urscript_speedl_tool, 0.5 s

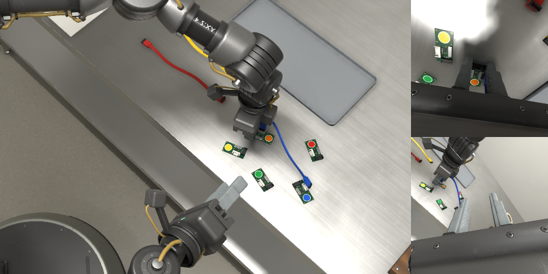R 46 909 341, 57 30 76, 53 -85 -6, 34. L 107 1166 576, 3 100 -1, 44 0 90, 24. Camera 1980, 0 90 43, 100 0 0

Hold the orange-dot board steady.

speedl(in_tool([0.000, 0.000, 0.000, 0.00, 0.00, 0.00]), a=5) # right
rq_move(176) # right
speedl(in_tool([0.004, -0.009, 0.001, 0.01, 0.00, 0.38]), a=5) # left
rq_move(221) # left
